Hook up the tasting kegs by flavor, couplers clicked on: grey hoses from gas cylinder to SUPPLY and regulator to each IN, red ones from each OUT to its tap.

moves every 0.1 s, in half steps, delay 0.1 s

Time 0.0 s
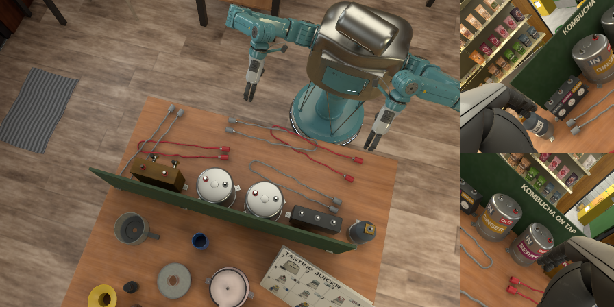C571 R509818431500600500461500408096t515488623i521606624m504606625e493811508 L613810377500600500539500592096t515512623i521394624m504394625e690791400

hold
R501496502 L501494502
R501484502e497498490 L501484504e491502489
R501468504e497490484 L501468504e487498485
R501456504498500501500e500478487 L500456503498500501500e487486490
R500448503e504468486 L501448502e485478497
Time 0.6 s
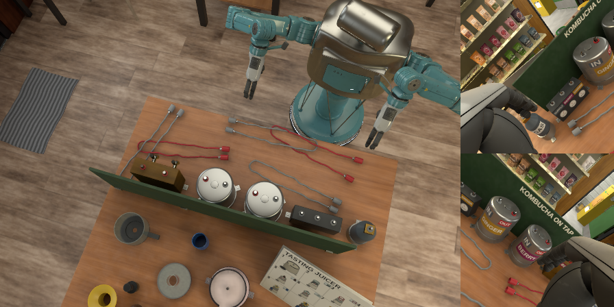C571 R509811432500600499461499408096t515488623i521606624m504606625e493808505 L613803378499600499539501592096t515512623i521394624m504394625e687790398

R500444500e506466482 L501444502e482474500
R502452499e507466486 L500452500e486472502
R502454499e506464492 L499456498e488470505
R500460500e506468495 L500460500e491472505
R500466500e505472496 L500466500e493476504
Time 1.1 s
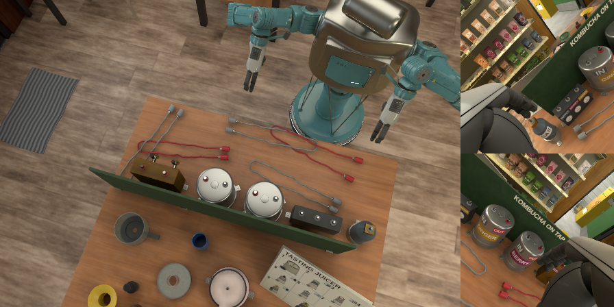C571 R509799432500600499461499408096t515488623i521606624m504606625e494800502 L613791378499600499539501592096t515512623i521394624m504394625e684784399

R499466498e505472496 L499466498e491476502
R499460498e506468495 L499460498e490472503
R500456500e506466492 L499456498e488470505
R500460500e508468491 L500460497e488472505
R497468497e505474490 L500468497e489478502
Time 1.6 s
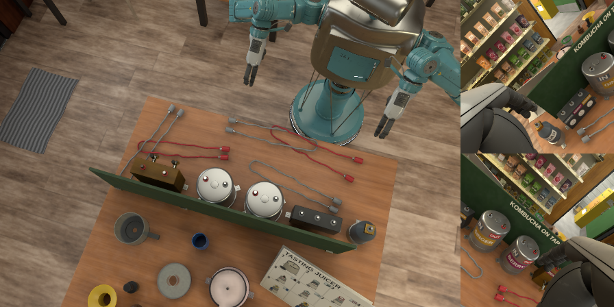C571 R509787432499600499461499408096t515488623i521606624m504606625e496790500 L613779378499600500539501592096t515512623i521394624m504394625e681775400

R499472496502500499500e505476490 L499474498e490482501
R500478497e503482492 L499480498502500499500e489488499
R500490497e504498489 L500492497e485504495
Re501506492
R499502498 L497502497
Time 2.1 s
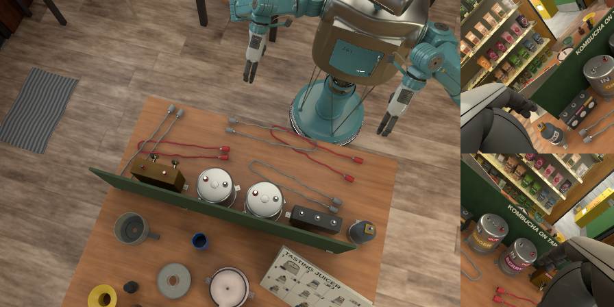C571 R509783431500600500461500408096t515488623i521606624m504606625e497788498 L613775377500600500539500592096t515512623i521394624m504394625e678774400

hold
hold
L501498502 E501500
E516501
E541501
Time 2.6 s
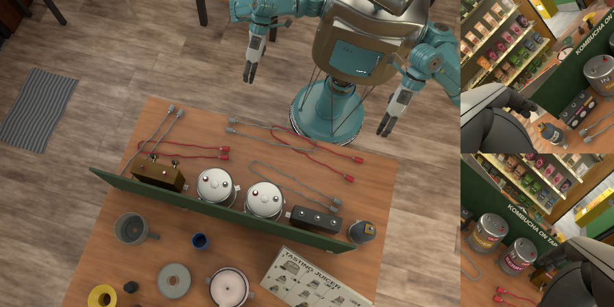C571 R509783431500600500461500408096t515488623i521606624m504606625e497788498 L613775377500600500539500592096t515512623i521394624m504394625e678774400

E563502
E567502
E548502
hold
hold
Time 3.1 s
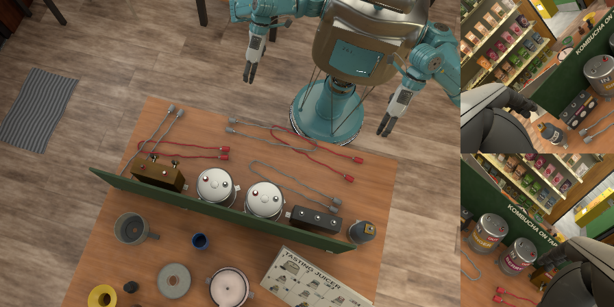C571 R509783431500600500461500408096t515488623i521606624m504606625e497788498 L613775377500600500539500592096t515512623i521394624m504394625e678774400

hold
hold
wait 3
B508501504
B522502511
B537503518
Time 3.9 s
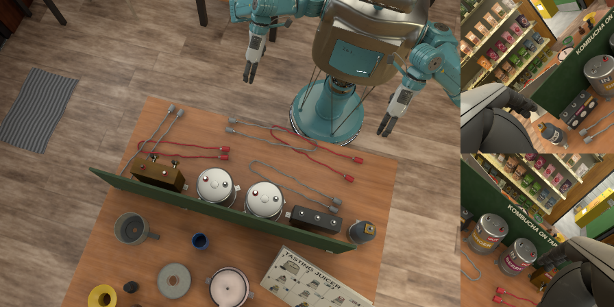C571 R509782429500600499461499408096t515488623i521606624m504606625e496788492 L614774376500600500538500592096t515512623i521394624m504394625e679774397

B547504524
B552505526
B550505525
B541504520
B528503514
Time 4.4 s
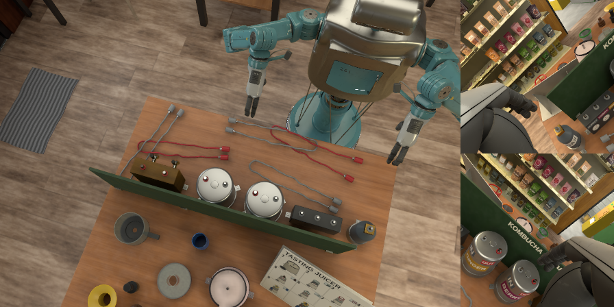C571 R509783392500600500470500405096t515488623i521606624m504606625e490788455 L618775348500600500530500595096t515512623i521394624m504394625e681774376

B512501506
hold
hold
hold
hold
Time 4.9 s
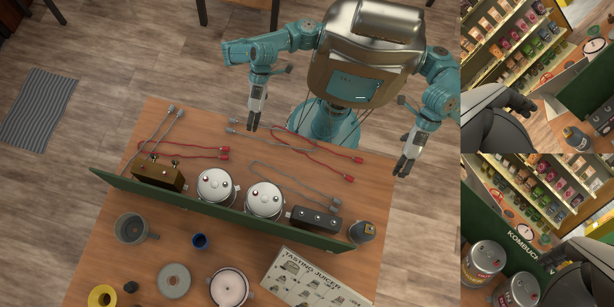C571 R510783386500600500471500404096t515488623i521606624m504606625e490788451 L620775345500600500528500596096t515512623i521394624m504394625e682774374

hold
hold
hold
hold
R516520491t500502501i500498501m500498500e498500507 L507526494499502498500t500498501i500502501m500502500e521506500
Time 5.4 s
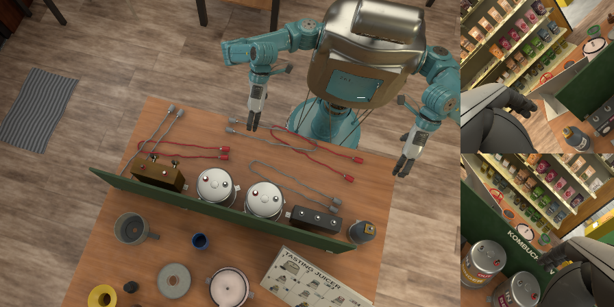C571 R510783386500600500471500404096t515488623i521606624m504606625e490788451 L620775344500600500528500596096t515512623i521394624m504394625e682774374

R534540482498502499500t500507501i500493501m500492500e496498514 L514552490497502497500t500493501i500507501m500508500e544512501
R550558473497504497500t500511501i500489501m500488500e496504507 L520578484497504497500t500489501i500511501m500512500e564516506
R559570468496504495500t500512500i500487500m500488500 L523592481497504497500t500488500i500513500m500512500e564528504
R563576465t500512500i500489500m500488500 L527600477497504497500t500488500i500511500m500512500e554546499
R562576463496502495500t500512500i500489500m500488500 L525602478496504495500t500488500i500511500m500512500e548552498
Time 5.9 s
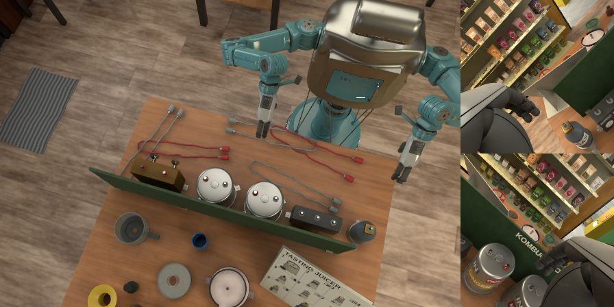C571 R521797379502600498469499405076t515501624i521591625m504593625e490790450 L624793340503600497531502595076t516499624i521409625m504407625e696780374

R564576464496504495500t500514500i500488500m500488500 L525602478496506495500t500486500i500512500m500512500
R564576464496504495500t500513500i500489500m500488500 L525600478496506495500t500487500i500511500m500512500
R564574464497504497500t500511500i500488500m500488500 L525598478496504495500t500489500i500512500m500512500
R563576465497504497500t500509500i500489500m500489500 L525600478496504495500t500491500i500505500m500507500
R563576465496504495500t500507500i500494500m500495500 L525602478495506497500t500498500i500506500m500505500
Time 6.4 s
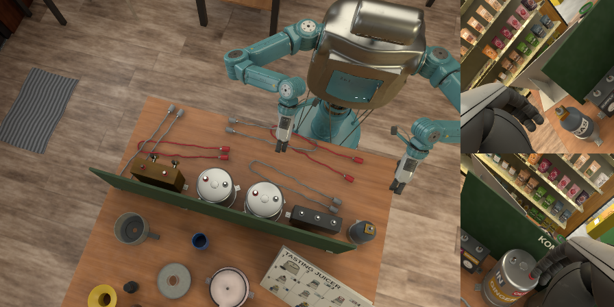C571 R537815371505600495466497406043t515518624i521575626m504576625e493797442 L630817335507600494535503594042t515482624i521425626m504424625e704792375

R563576465496504495500t500502500i500497500m500496500e526532461 L525602478495506497500t500498500m500503500
R563576467497504497500t500503500e533532457 L525600480496504495500t500497499i500504499
R563576467495502497500t501507498i500493498m500496499e536536458 L525600480496504495500t501482496i500512497m500506498
R563578465496502495500t500501500i500499500m500499500e541544456 L525602478496504495500t500498500i500502500m500501500
R564574462496504495500t500499500e544552460 L525600478494504495500t501490498i500506499m500504499
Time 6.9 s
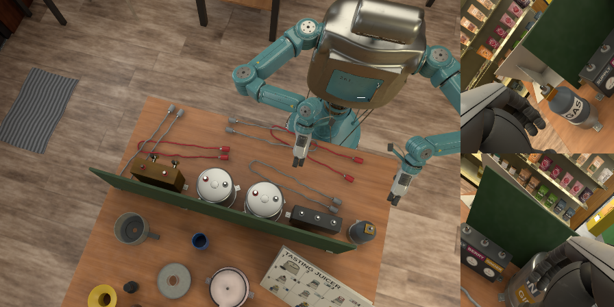C571 R555838360509599492463496407024t516527624i521565625m504567625e503809428 L638847328512599490540505592019t516469623i521436624m504432624e712807379

R563576465497504497500t499498501 L525600480494504495500t499508502i500494502m500498501
R563576467495504497500 L525596480494506495500i500495501
R563576467494504495500 L520582484
R563576465496504495500 L515560487498502499500i500498500
R563576465497504497500 L508532493498502499500t500501500
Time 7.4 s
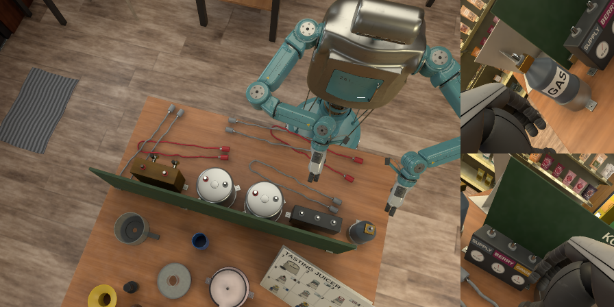C571 R573858350512599489459495409027t515525624i521568626m504568625e518822418 L644872323515598486543507590029t515476624i521431625m504431625e714816381

R564576464495504497500e561536474
R563574467495502497500e562534477
R561572467496502495500e564534483 L500500500
R550560471497504497500
R537546478497504497500 L500500500
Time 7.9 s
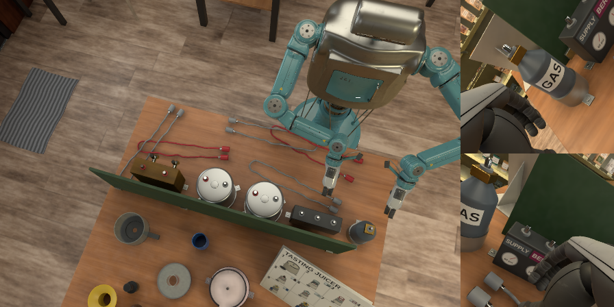C571 R588876342515598486456494410027t515526624i521568626m504568625e531830413 L645874322515598484544507589030t515476624i521431625m504431625e714817381

R519526488
hold
hold
hold
R513514494
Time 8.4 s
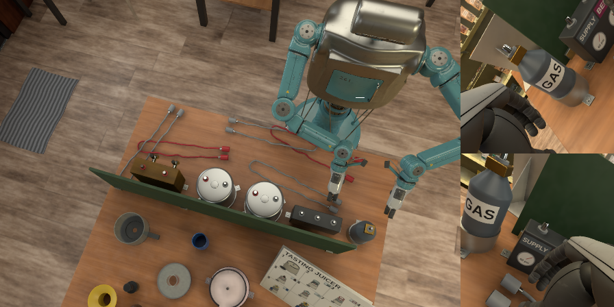C571 R593883339516598485455493411027t515526624i521568626m504568625e538833413 L645874322515598484544507589030t515476624i521431625m504431625e714817381

R525532486
R527548486501502502500
R519552488
R508548493498502501500
R502542499
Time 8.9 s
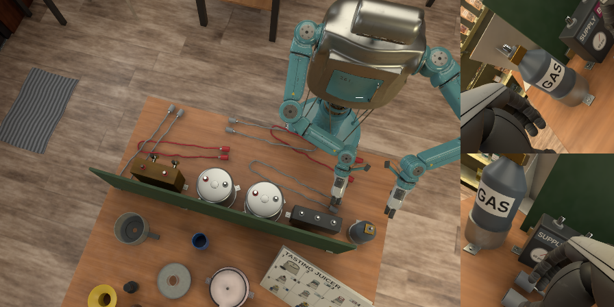C571 R598893336515598485454493411027t515526624i521568626m504568625e547838413 L645874322515598484544507589030t515476624i521431625m504431625e714817381

R500532500e507508504
R502524501
R503520503
R502518508
R502510506
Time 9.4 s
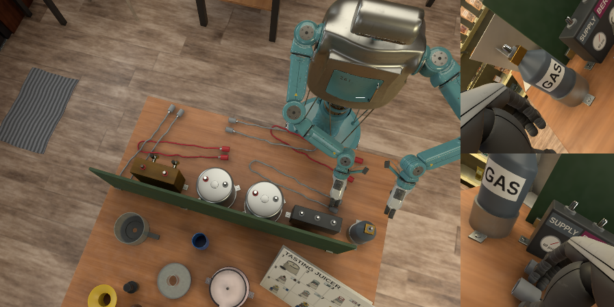C571 R599901336515598484454492412027t515526624i521568626m504568625e549840414 L645874322515598484544507589030t515476624i521431625m504431625e714817381

hold
Rm500501500
hold
hold
hold
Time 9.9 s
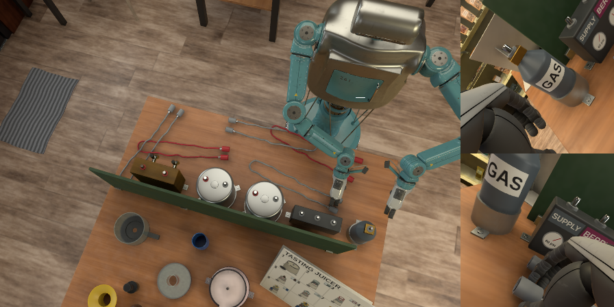C571 R599901337515598484454492412028t515525625i521568626m504568625e549841414 L645874322515598484544507589030t515476624i521431625m504431625e714817381

Rt500504500i500497500m500497500
Rt500506500i500494500m500495500
Ri500494500m500495500
Rt500501500i500498500m500499500
Rt502521493i499487495m500494497
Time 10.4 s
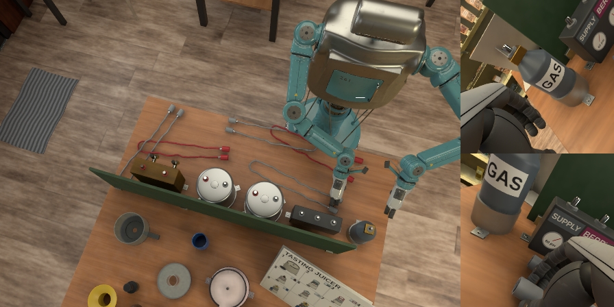C571 R599901337515598484454492412022t515528625i521564626m504565626e549841414 L645874322515598484544507589030t515476624i521431625m504431625e714817381

Rt505539481i499475489m500488494
Rt508550469i499467482m501483491
Rt507548471m501483492
Ri496466482m501481491
hold
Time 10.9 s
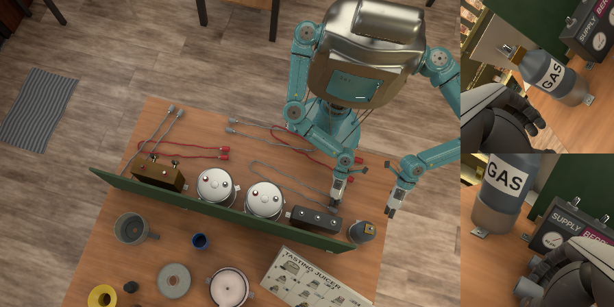C571 R599901337515598484454492412018t515532624i521564625m505565625e549841414 L645874322515598484544507589030t515476624i521431625m504431625e714817381

hold
hold
R500498500
R496484501
R493466504501498502500
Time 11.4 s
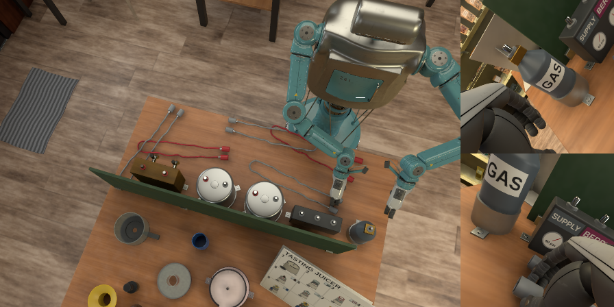C571 R599901337515598484454492412018t515532624i522563625m506565625e548840414 L645874322515598484544507589030t515476624i521431625m504431625e714817381

R486450508500492508500
R479438513503484516500e461464489
R472438517502478522500e457456488
R468444520503476524500 L496500501
R466446520504476526500 L477502507
